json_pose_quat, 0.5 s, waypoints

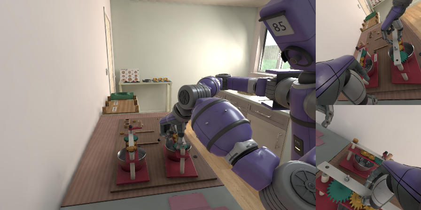R 489 -168 183, 0 8 -100, 99 15 1, 17, tips 14 30 125, 23 62 125, 6 61 125, -10 43 56. L 518 66 239, 0 0 -100, -64 77 0, 25, tips 15 -19 124, 15 -75 125, 6 -43 74, -10 -40 66. Base. Camera 519 630 542, 9 -96 -28, -100 -9 0
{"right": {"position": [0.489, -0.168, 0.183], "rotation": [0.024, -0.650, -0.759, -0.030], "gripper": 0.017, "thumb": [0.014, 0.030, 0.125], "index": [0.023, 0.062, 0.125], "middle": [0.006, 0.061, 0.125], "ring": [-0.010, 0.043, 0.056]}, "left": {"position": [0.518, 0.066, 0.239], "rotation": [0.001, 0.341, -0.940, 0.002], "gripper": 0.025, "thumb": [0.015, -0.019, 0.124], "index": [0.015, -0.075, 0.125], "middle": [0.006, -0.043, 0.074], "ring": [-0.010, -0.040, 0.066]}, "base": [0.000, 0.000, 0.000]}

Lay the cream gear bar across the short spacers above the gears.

{"right": {"position": [0.488, -0.168, 0.175], "rotation": [0.020, -0.650, -0.759, -0.029], "gripper": 0.003, "thumb": [0.015, 0.052, 0.117], "index": [0.022, 0.054, 0.123], "middle": [0.005, 0.049, 0.119]}, "left": {"index": [0.015, -0.074, 0.125]}}
